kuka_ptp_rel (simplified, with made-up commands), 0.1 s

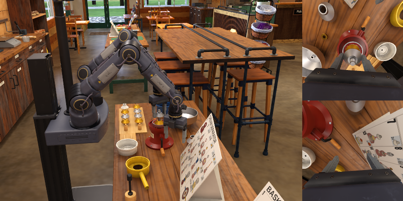R joints -6 47 -19 90 -9 42 -54, 522 -260 882, 1 0 -100, 80 -60 0, 89. L joints -27 56 8 85 -30 55 -12, 469 -54 929, 0 0 -100, -90 -43 0, 57. Torso joints 563. Base. Camera 272 -1530 1602, 9 93 -37, 99 -11 -2

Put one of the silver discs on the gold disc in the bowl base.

L: PTP_REL {A1 0.12, A2 0.99, A3 -0.38, A4 0.20, A5 -0.36, A6 -1.25, A7 0.26}
L: GRIP(50.9)
